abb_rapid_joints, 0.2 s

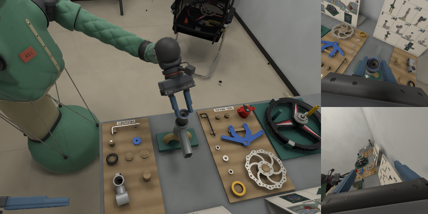R joints 141 -8 111 112 -64 -97 73, 699 -598 449, 91 34 -23, 30 -94 -16, 110. L joints 63 10 -45 101 -130 85 14, 831 -162 213, 46 -57 -68, -78 -63 0, 39. Torso joints 506. Base. Camera 816 -568 772, -10 58 -81, 97 23 5
T_ROB_R: MoveAbsJ [140.8,-7.9,110.6,111.7,-64.4,-97.3,72.9], vmax, fine, tool0;
T_ROB_R: g_MoveTo 110.0;
T_ROB_L: MoveAbsJ [63.3,10.2,-44.8,101.0,-129.7,85.3,14.4], vmax, fine, tool0;
T_ROB_L: g_MoveTo 38.6;
Set_torso [506.0];
Set_base [0.0,0.0,0.0];

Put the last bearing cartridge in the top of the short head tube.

T_ROB_R: MoveAbsJ [140.8,-7.9,110.6,111.7,-64.3,-97.2,73.0], vmax, fine, tool0;
T_ROB_L: MoveAbsJ [62.0,10.5,-45.3,101.1,-130.4,84.4,14.0], vmax, fine, tool0;
T_ROB_L: g_MoveTo 28.6;
